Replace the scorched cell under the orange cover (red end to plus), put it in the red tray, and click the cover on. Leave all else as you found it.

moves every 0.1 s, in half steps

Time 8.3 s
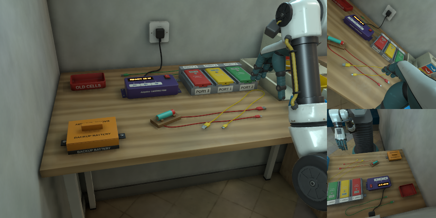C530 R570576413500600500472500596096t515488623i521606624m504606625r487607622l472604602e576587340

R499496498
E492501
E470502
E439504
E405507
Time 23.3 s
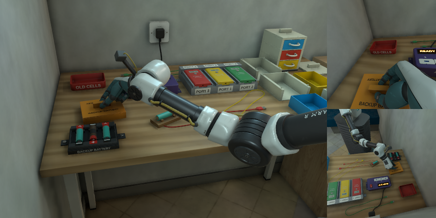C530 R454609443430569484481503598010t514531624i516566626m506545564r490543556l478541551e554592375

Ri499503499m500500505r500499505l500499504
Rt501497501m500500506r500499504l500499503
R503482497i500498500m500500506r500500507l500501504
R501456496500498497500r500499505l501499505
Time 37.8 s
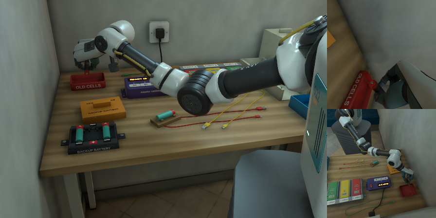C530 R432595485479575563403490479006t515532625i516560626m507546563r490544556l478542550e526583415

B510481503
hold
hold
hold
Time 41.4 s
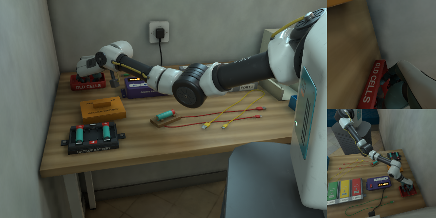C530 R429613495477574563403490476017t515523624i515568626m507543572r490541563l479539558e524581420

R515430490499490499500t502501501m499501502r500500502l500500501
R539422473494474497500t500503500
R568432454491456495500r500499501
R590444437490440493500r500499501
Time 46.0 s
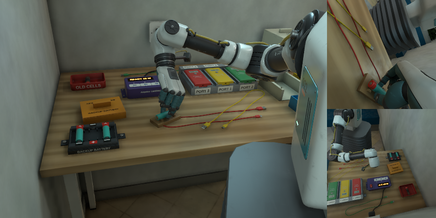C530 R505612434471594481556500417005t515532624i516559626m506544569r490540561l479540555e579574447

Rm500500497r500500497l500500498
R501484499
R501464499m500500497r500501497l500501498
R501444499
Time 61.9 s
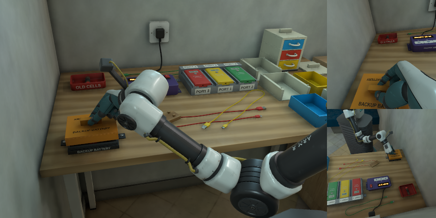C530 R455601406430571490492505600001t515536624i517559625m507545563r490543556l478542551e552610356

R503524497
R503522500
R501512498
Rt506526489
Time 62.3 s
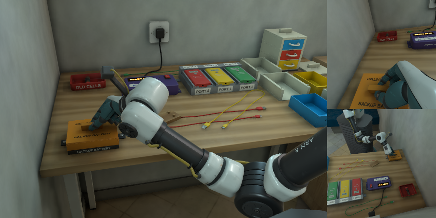C530 R455606406430570491492505600001t515536624i517559625m507545563r490543556l478542551e554611355

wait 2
R503508497
R504516498
R505524497
R507530498
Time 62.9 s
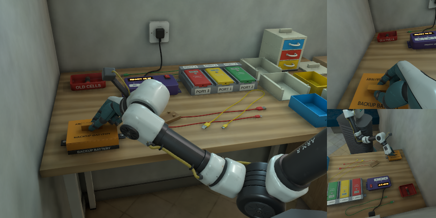C530 R455606406429569491491504600001t517536624i517559625m507545563r490543556l478542551e556612355

R507538498
R507542498t501526488
R507542498497502495500
hold
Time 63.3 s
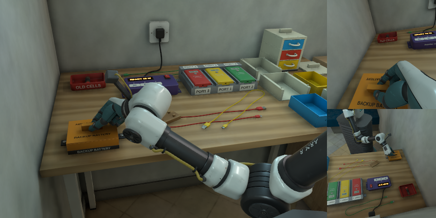C530 R456607407427568492491502600001t518536624i518559625m507545562r490543556l478542551e557612355

hold
R503526497t500520492i501480491
R498512496t500507498i500493498
R498502496t501499500i501501500
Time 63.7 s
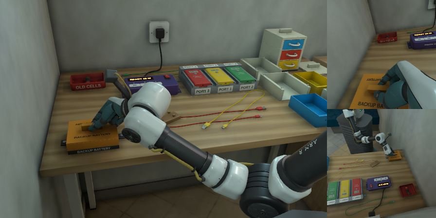C530 R455606407428568492492503600002t516535624i516558625m507545562r490543556l478542551e556612355

R500496494t502497500i502503500
R498492496t501496500i501505500
R498486496t499482500i499518500m500499505r500498504l500498504
R501462496t498473500i498528500m500499506r500499504l500499503
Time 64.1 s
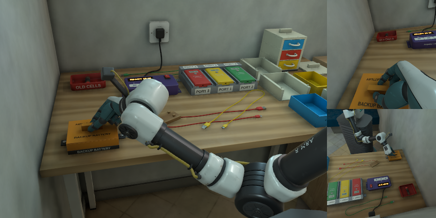C530 R455606407429570491492505600011t518529624i518565625m507545563r490542557l478542551e555612355

R508436491t498478500i498521500m500501507r500498507l501498506
R528414479t498489500i498510500m500500506l500500503
R548410465m500500505r500500504l500500503
R561414457m500499504r500500502l500500502
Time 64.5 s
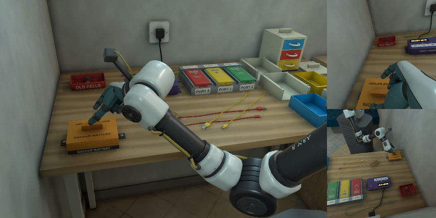C530 R459593404429570491492505600042t515508624i516586625m507544572r490541563l478540557e552610356

R558426457r500500502
R547442464
R533458473r500500502l501500501
R519476484
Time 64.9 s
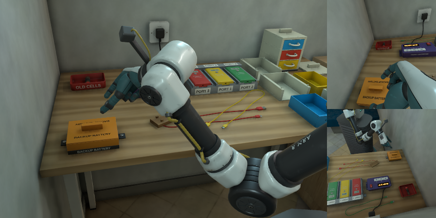C530 R469581397429570491492505600041t515508624i515585625m507544574r490541565l478540558e551610356

hold
R503496497l500499501
hold
hold
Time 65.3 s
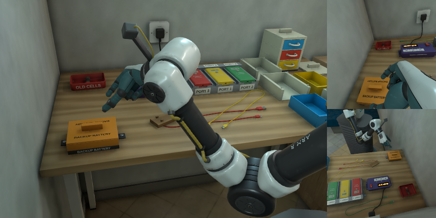C530 R470580397429570491492505600041t515508624i515585625m507544574r490541566l479539559e551610356

hold
hold
hold
hold
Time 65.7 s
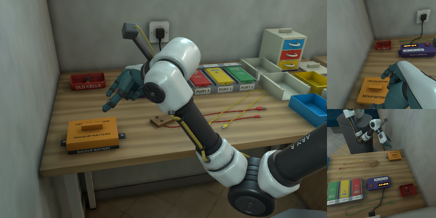C530 R470580396429570491492505600041t515508624i515585625m507544574r490541566l479539560e551610356

hold
hold
hold
hold
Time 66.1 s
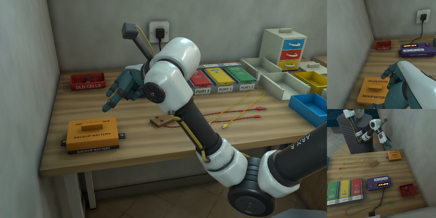C530 R470581396429570491492505600041t515508624i515585625m507544574r490541566l479539560e551610356

done
